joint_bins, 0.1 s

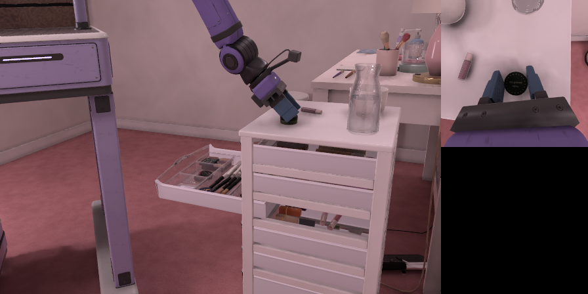R joints -70 74 3 78 -142 20 -28, 524 689 265, 39 57 -72, 82 -57 0, 43. Camera 1372 211 504, -89 31 -32, 33 94 -3

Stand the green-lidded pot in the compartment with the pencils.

128 123 128 132 129 127 127 103
